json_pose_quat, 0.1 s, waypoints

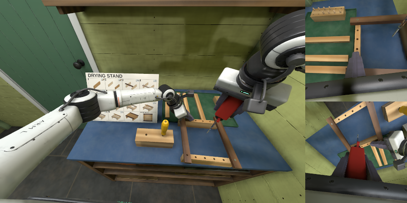R 414 -235 1072, 29 -20 -93, 58 82 1, 42. L 514 -182 877, 10 -63 -77, -99 -14 -1, 0. Base. Head 5 45. Camera 150 8 1358, 71 6 -71, 9 -100 0
{"right": {"position": [0.414, -0.235, 1.072], "rotation": [0.173, 0.298, 0.937, -0.052], "gripper": 0.042}, "left": {"position": [0.514, -0.182, 0.877], "rotation": [0.218, 0.710, -0.619, 0.257], "gripper": 0.000}, "base": [0.000, 0.000, 0.000], "head": [0.088, 0.784]}

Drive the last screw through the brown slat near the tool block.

{"right": {"position": [0.364, -0.178, 1.072], "rotation": [0.169, 0.293, 0.940, -0.051], "gripper": 0.032}, "left": {"position": [0.511, -0.178, 0.865], "rotation": [0.213, 0.714, -0.620, 0.247]}, "head": [0.092, 0.775]}
